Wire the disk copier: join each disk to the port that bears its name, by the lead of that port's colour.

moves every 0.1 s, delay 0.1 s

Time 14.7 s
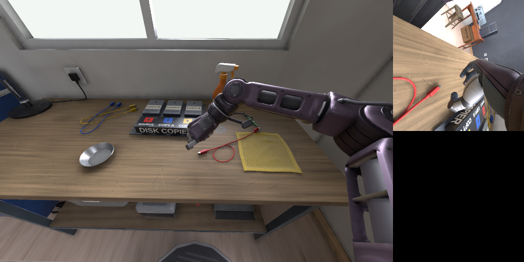C544 R495582322478594526425500434026t513513590i513566592m506537562r492534555l482533550e574540290 E511542

hold
hold
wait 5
R503498501497506500500
R507495503493514499500
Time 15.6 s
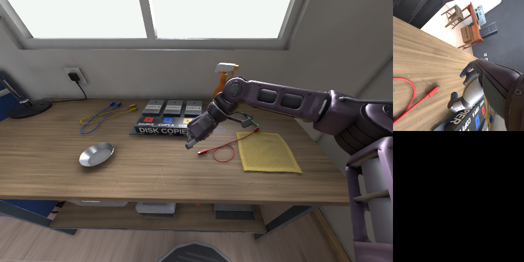C544 R495582322478594526425500434026t513513590i513566592m506537562r492534555l482533550e574540290 E511542

R509494504489521499500
R510494505487525499500
R510495505486527499500e509490491
R510497505486527500500e509490491
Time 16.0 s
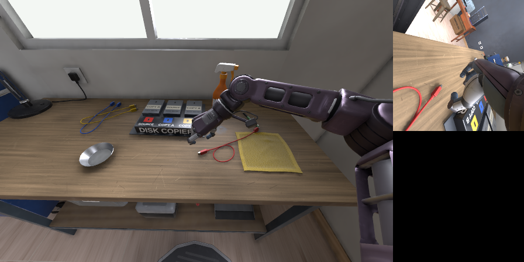C544 R499580324485598516409493460026t513513590i513566592m506537562r492534555l482533550e578537287 E511542

R509498505486527501500e508489491
R509498505486527501500e509492491
R509499505486527501500e509492490
R509499504486527502500e509493490
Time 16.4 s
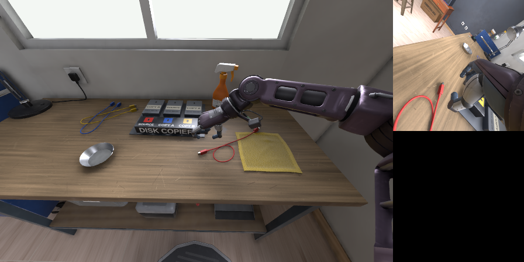C544 R504580326488599502401488498026t513513590i513566592m506537562r492534555l482533550e581534284 E511542

R509500504486527503500e508492490
R510500504486527504500e509492489
R510501504486527504500
R510501505486527505500
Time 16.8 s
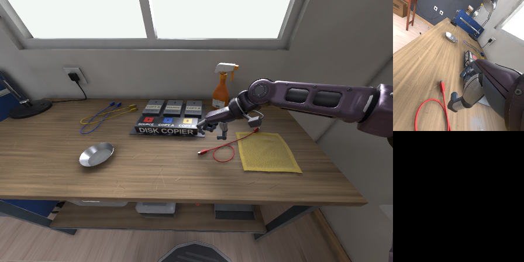C544 R507580327481597488408487536026t513513590i513566592m506537562r492534555l482533550e585530279 E511542

R510502505486526505500e510499490
R511503504486526506500
R511505504486527507500
R510507503486527507500e510499489
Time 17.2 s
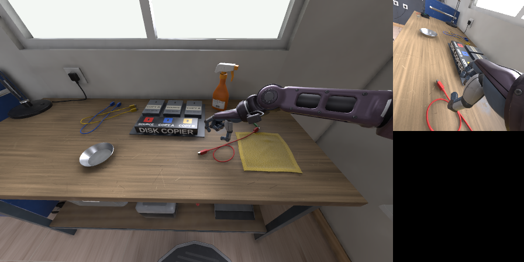C544 R512581329468592478428491569026t513513590i513566592m506537562r492534555l482533550e588529276 E511542

R508510502487525507500
R504513500489522507500
R499515499493515505500e502500498
R495515497496508502500
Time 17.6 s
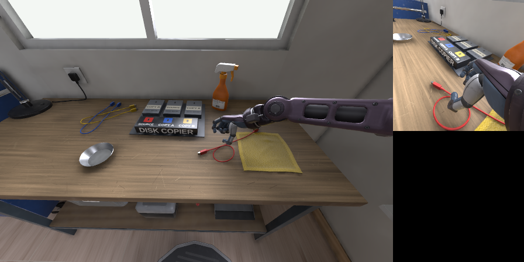C544 R514585330451584477455499589026t513513590i513566592m506537562r492534555l482533550e590529273 E511542

R496510498
hold
R499500499
R499500499
hold
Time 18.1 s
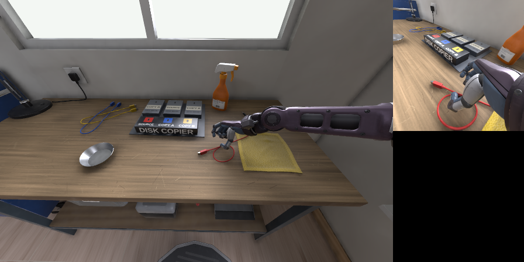C544 R513588329450583477458500591026t513513590i513566592m506537562r492534555l482533550e589529274 E511542

hold
R492505496t501510500i501489500
R484511493t500507499i501492498r500500499l500500499
R479516491t500502500i500497500r499500500l500500501
R480519492t500504500i500497499l500500501
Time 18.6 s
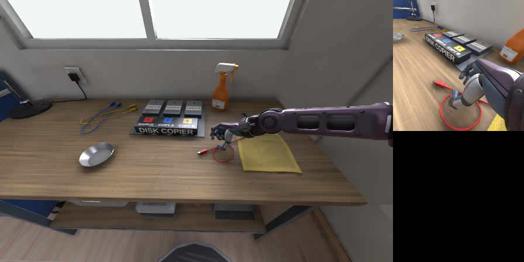C544 R509591328450583477458500591015t514520590i514558591m506537562r492534555l482533550e586527277 E511542

R486518493t501510497i503486494m500500499r500500499l500500499
R493515496t500499500i500497500m500500501r500500501l500500499
R497509498t501500500i499500501m500500501r500500501
Rt502510496i501493498m500500499r500500499l500500499
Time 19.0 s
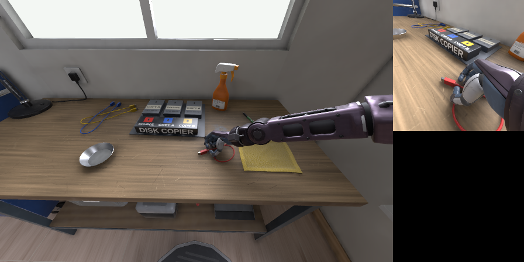C544 R505598325450583477458500591008t514523589i515552589m506537562r492534555l482533549e581526280 E511542

Rt500501501i499503502m499500500r500501500l500500501
Rr500500501
Rm500500501
R499501500t500503501i501496501
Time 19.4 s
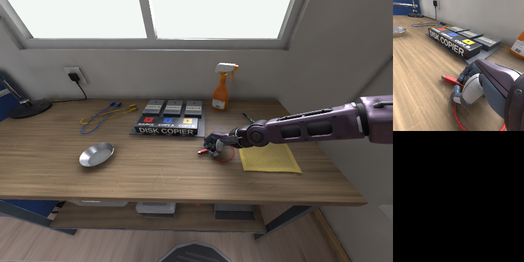C544 R505598325450583477458500591008t515525590i515555592m505537562r492534555l482533550e581526280 E511542

R498502501i501495500
R497502501i501494500
Rt500503500i500494500
Ri500495500
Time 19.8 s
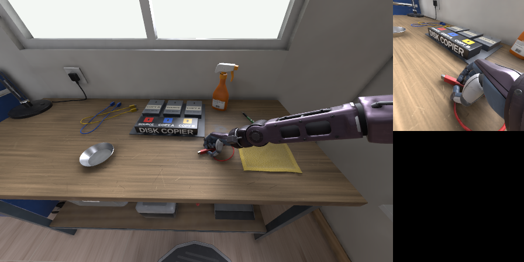C543 R504598326450583477458500591003t515528591i515549592m505537562r492534556l482533550e580526281 E511542

Rt500497499i501494499
Ri501494499
Rt500502499i501498499r500500499l500500499
Rt500506498i501497497m500500498r500500498l500500498
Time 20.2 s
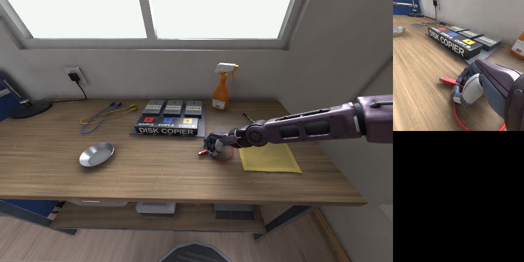C544 R504599326450583477458500591001t515526590i516543592m505537562r492534556l482533550e580526281 E511542

Rt500507498m500500497r500500497l501500498
Ri500497498l501500498
R499498500t500505499m500500497r500500498l501500498
R499486500501499500500t500505498i500496498r500500498l500500498
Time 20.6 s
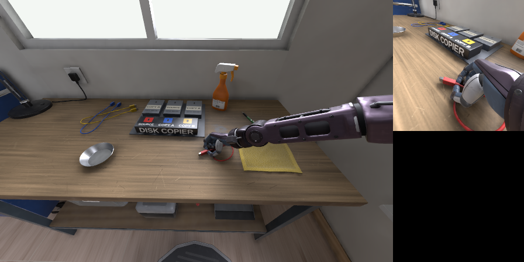C543 R504599326450583477458500591000t515528590i516544591m505537559r492534553l482533548e581526281 E511542

R498470501502499500500t500506498m500500497r500500498l500500498
R495455506508496498500r500500498l500500498
R491447512514492497500m500500497r500500498
R488448519519489495500r500501498l500501499e497489495
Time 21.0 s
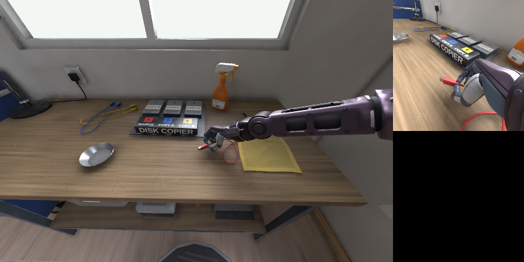C543 R503586328452586481455495589000t515529591i516545592m505537556r492533551l482533545e582522277 E511542

R486454524522488494500
R482466530523488492500
R479477535524489492500t500506497i501494497m500501499r500501499l500501499
R477489539524490491500t500507497i501493496
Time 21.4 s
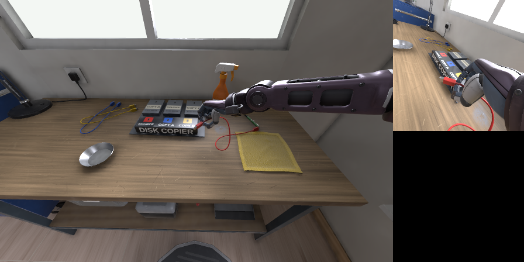C543 R498570339462592500440475576000t515529591i516545592m506537554r492534549l482534544e577520280 E511542

R476495541524490491500t501508496i502492495m500501499r500501499l500501499
R476499543522491491500t501509496i502491495r500501499
R477500541519493492500t501510495i502491494m500500499e471515523
R481501534514496494500t501511495i502490494l500500499
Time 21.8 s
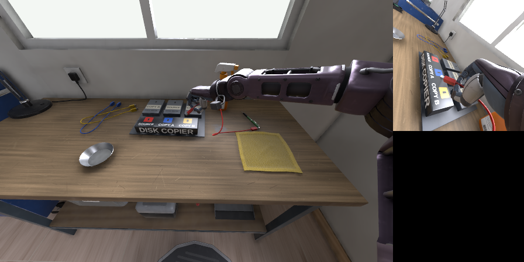C544 R489568356471593524427463557000t515529590i516544591m506538553r492536548l482535543e566526289 E511542

R485500525510497496500r499501499
R492500513
hold
Rt500508496i501493496
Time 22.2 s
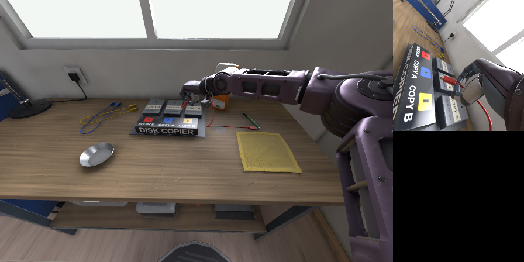C544 R485568365475591533423460550000t515530590i516543591m506538553r491537547l481535542e561529293 E511542

Rt500505498i500495498
hold
R500500500i501495497
R502500500m500500501r500499500l501500501 B500501501
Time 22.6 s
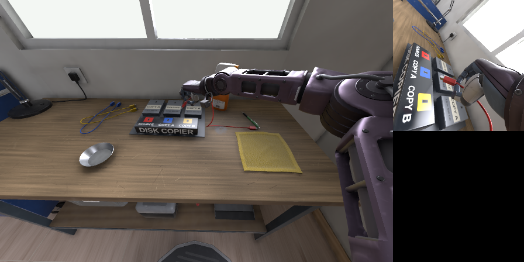C544 R485568365474591534423460550000t514529591i516544592m506538553r491537547l481535542e561529293 E511542

R506499499500501500500 B500502504
R509499498 B500503506
R513499498500502500500 B500505508
R517500498500503500500 B500507510
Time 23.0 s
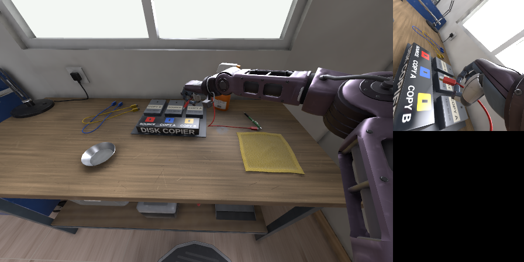C544 R488568365475591534424460551000t514529591i517544592m506538553r491536547l482535543e563529292 E511542

R520500498500503499500 B499508513
R524499498500503499500 B499508515
R528499497500503500500e519497489 B500509516
R531499496500504500500e520496487 B500510517
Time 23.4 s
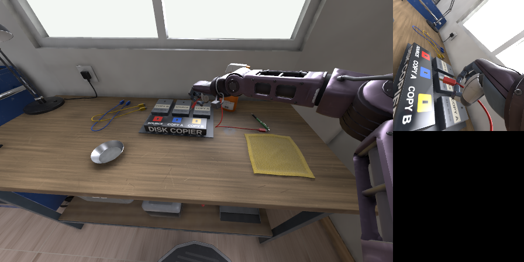C544 R497568364476591535426460554000t514529591i517544592m506538553r491536547l482535543e570528289 E511542

R532500496500504500500e522497485 B500511519
R535499494500505499500e523499484 B499512521
R537499494500505499500e524501483 B499513522
R538500493500505500500e525503481 B499514523
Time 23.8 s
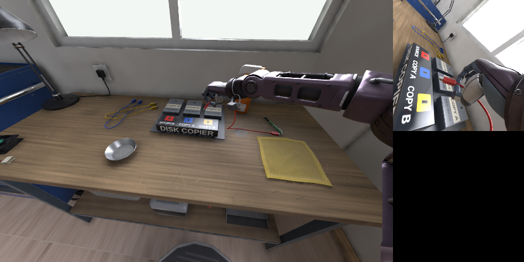C544 R511568363479591536429460558000t514529591i517544592m506538553r491536547l482535543e578528283 E511542

R539500492500505500500e525504480 B500514523
R540500491500505500500e525505479 B500514523
R540499490500505500500e524505478 B499514523
R540499490500505500500e523506478 B499514524
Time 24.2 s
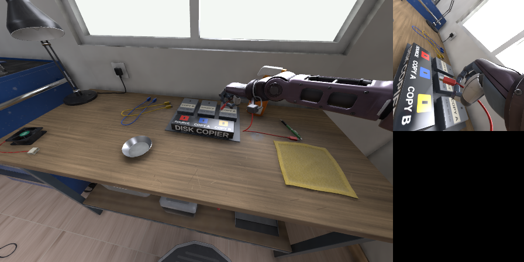C544 R527568360481591538434460563000t514529591i517544592m506538553r491536547l482535543e588529275 E511542

R538499489500505499500 B499513523
R537499490500505499500 B500513522
R536500489499505500500 B500513522
R534499489500504500500 B500512521
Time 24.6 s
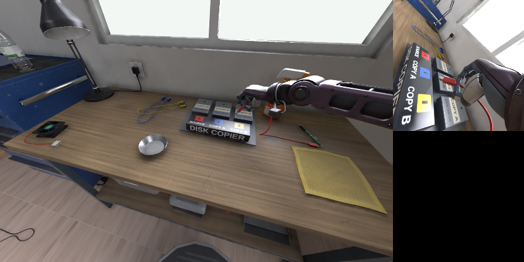C543 R542568356484591539438460568000t514529591i517544592m506538553r491536547l482535543e596532267 E511542

R532500489500504500500 B499511519
R530499488500504500500e512505481 B499511518
R526499489500504500500 B499510516
R522499491500503499500 B500508515
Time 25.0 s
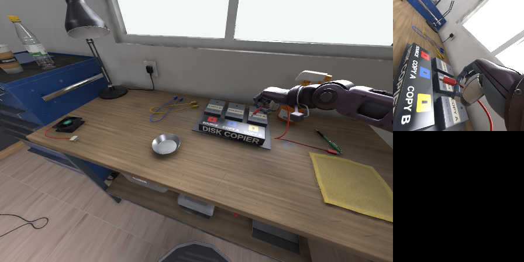C543 R555568352486590540442459571000t514529591i517544592m506538553r491536547l482535543e602535258 E511542

R520500492500503499500 B500507512
R517500493 B500506510
R513499494499502500500 B500505508
R508499495 B500503506
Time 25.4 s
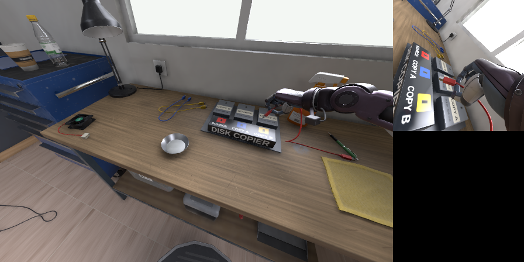C543 R563568349488591540445460573000t514529591i517544592m506538553r491536547l482535543e605537253 E511542

R505499497500501500500 B500502504
hold
hold
R499498501
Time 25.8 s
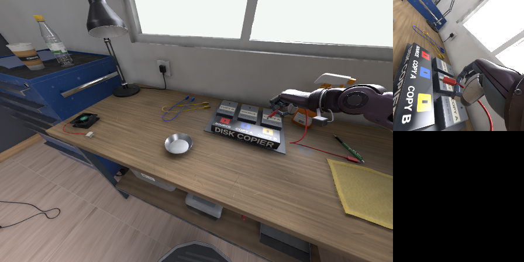C543 R565568348488591540446460574000t514529591i517544592m506538553r491536547l482535543e606537252 E511542

R498489509503499497500
R496479518506497493500
R494474530511496487500
R493476539515495483500t501507497i500494496
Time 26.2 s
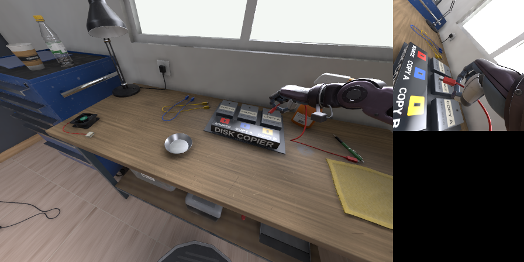C543 R565563353492589545441460570000t514529591i517544592m506538553r491536547l482535543e603535257 E511542

R492484543516494480500i501493496
R492493544516494479500t501509496i501492495m500500499e480498531
R493500543516495479500t501510495i501491494r500501500e480502529
R493507541516496479500t502510495e480505528
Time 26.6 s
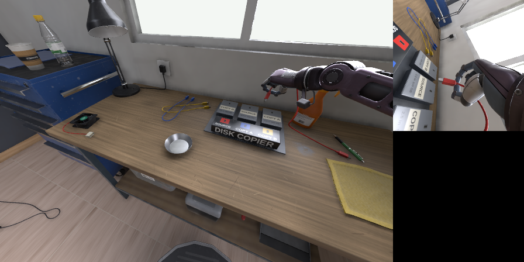C544 R563557371510577563426464557000t514530591i520543592m506538553r491536547l482535543e595534270 E511542

R494517539516496478500t503511494i499490493e480510528
R494526537515496477500l500500499
R495534530513497480500r500500499
R496537523511499484500e486518518
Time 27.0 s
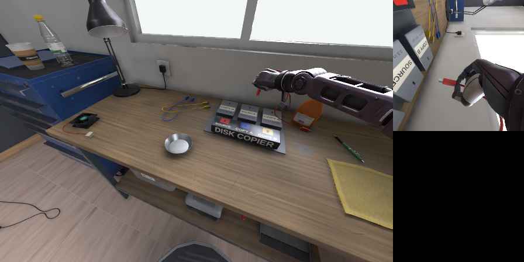C544 R561564387526558578414477546000t513531590i516543592m506538553r491536547l482535543e587539280 E511542

R497534513508499489500
R498528505504499494500t502510495i502490494
R500517501t502507497i501493496
R500507499t502505498i501495497
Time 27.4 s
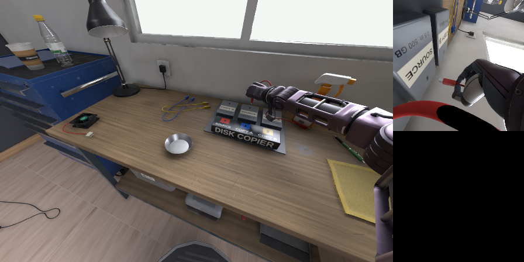C544 R561577392532547583411484543000t513531590i516543592m506538552r491536547l482535542e586548283 E511542

Rl500500501
Rm500500501r500500501
hold
hold
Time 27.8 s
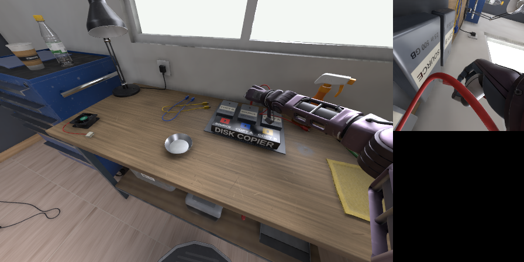C544 R561578392532546583411484543000t514530590i516544592m506538553r491536547l481535543e586548283 E511542

hold
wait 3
R498498500
hold
hold
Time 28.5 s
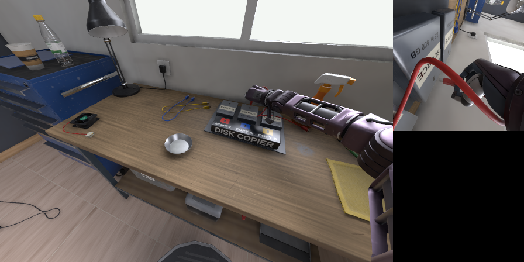C544 R561577392532547583411484543000t514530590i516544592m506538553r491536548l481535543e586548283 E511542

hold
R497501498500504500500
R498502497500509500500
R502502498501514501500
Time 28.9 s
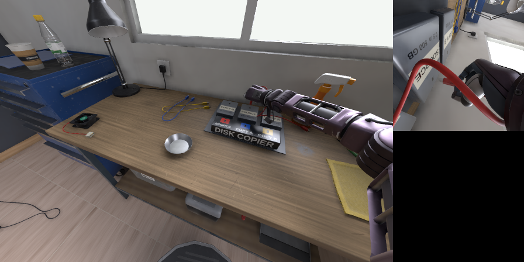C544 R560578392534547581412485546000t514530590i516544592m506538553r491536548l481535543e587554283 E511542

R502500498501515501500
R500500498501513501500
R500499498501510500500
hold
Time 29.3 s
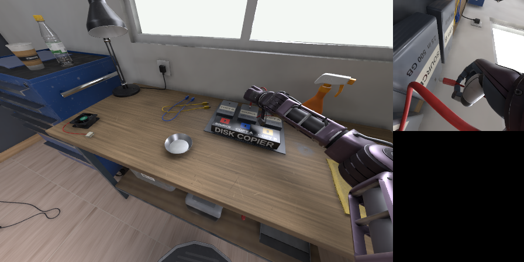C544 R561578391548547574422483561000t514530590i516544592m506538553r491536548l481535543e585562284 E511542

R499499499501502500500
hold
hold
hold
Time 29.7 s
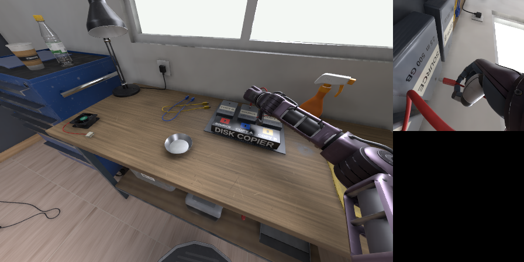C544 R562578391550546573425482563000t514530590i516544592m506538553r491536548l481535543e585563284 E511542

R499503500500499499500
R499506500
R499506500
R499504499
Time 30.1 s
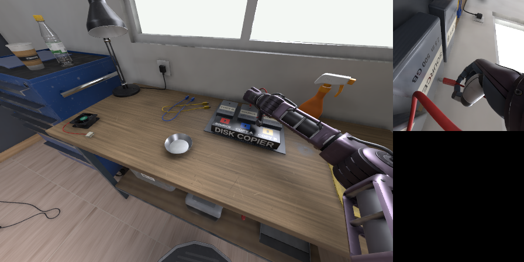C544 R562580391550546573424483563000t514530590i516544592m506538553r491536548l481535543e585564284 E511542

R499503499
R499504499
R499505499499500500500t502507497i501493496
Rt502508496i501492495r500500499
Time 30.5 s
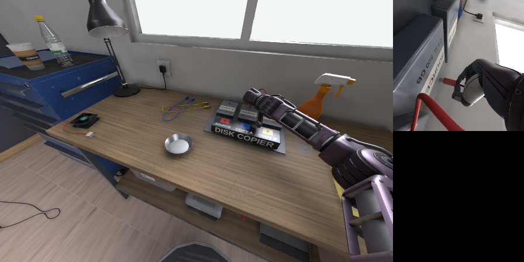C543 R562581391550546574424482562000t513530590i516544592m506538553r491536548l481535543e585564284 E511542

Rt502509496i502491495m500500499
R500505500t502510495i501490494
Rt502511495i500489494
hold
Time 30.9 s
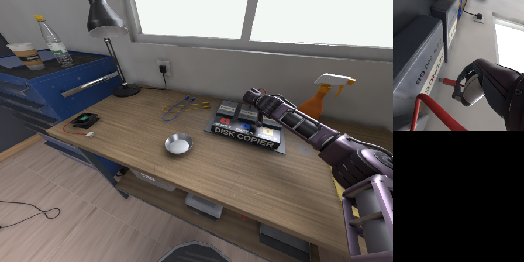C543 R562581391550546573424483562000t513531590i516544592m506538553r491536547l481535543e585564284 E511542

hold
hold
R500500500
R500495500
R500491499
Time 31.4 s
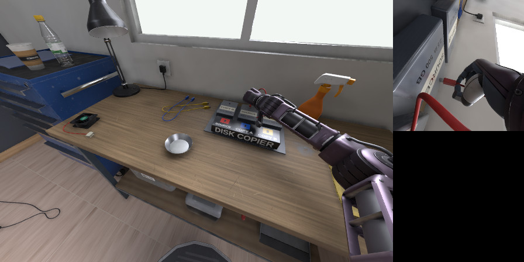C543 R562580391550546573424483563000t513531591i516544592m506538552r491536547l481535543e585563284 E511542

R499488499t503509495i502491494l500500499
R498491499t502506497i501493496
Rt502505498i501494497
Rm500500501l501500500
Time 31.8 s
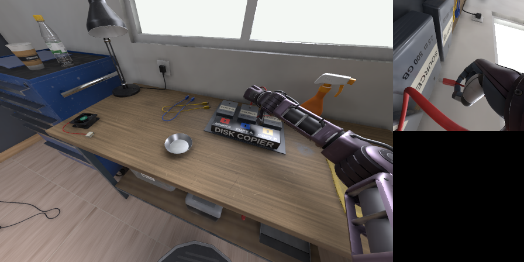C544 R562577391550546573424483563000t513530591i516544592m506538552r491536547l481535542e585562284 E511542

Rl501500501
hold
R499499499
hold
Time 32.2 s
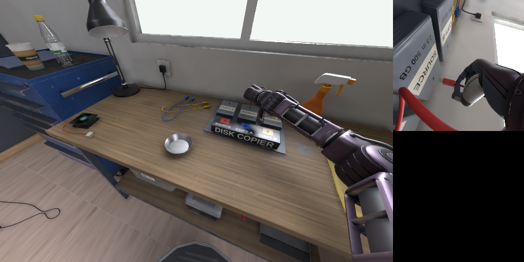C544 R562577391550546573424483563000t513530591i516544592m506538553r491536547l482535543e585562284 E511542

hold
R499504498500500501500
R499508497
R499508497500500501500
R499506498
R499504499
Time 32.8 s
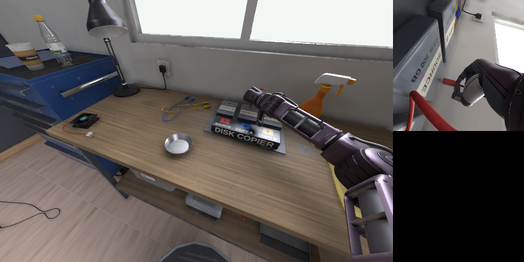C544 R562580390549547573424482563000t513530591i516544592m506538553r491536547l482535543e586564283 E511542

R499504500
Rt502507497i501494496
Rt502508496i502493495
R500503499499500500500t502509496i502492495
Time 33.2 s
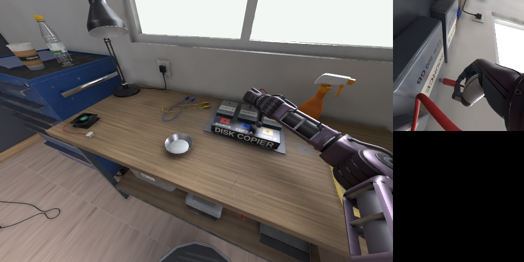C543 R562580390549547573424482563000t513530591i516544592m506538553r491536547l482535543e586564284 E511542

Ri502490494
Rt502510495i501490494m500500499
R499503500t503511494i502489493
hold
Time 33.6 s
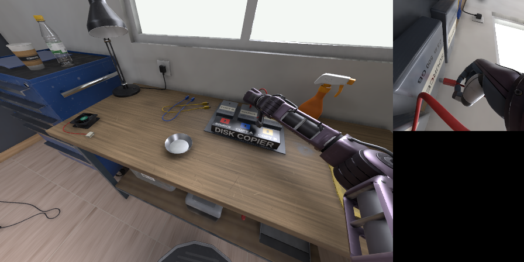C543 R562581390549547573424482563000t513531590i516544592m506538553r491536547l482535543e586564284 E511542

hold
hold
R500505498
R500508498
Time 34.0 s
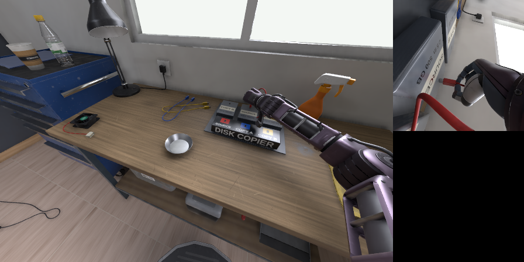C543 R562580390549547573424482562000t513531590i517544592m506538552r491536547l482535543e586564284 E511542

R500510498
R500512498
R500513499
hold
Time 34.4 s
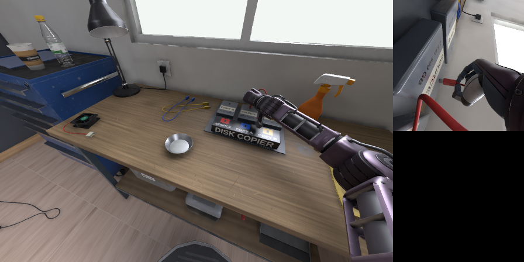C543 R562581390549546574424481562000t513532590i516545592m506538552r491536547l482535543e586565284 E511542

hold
hold
hold
R502514501
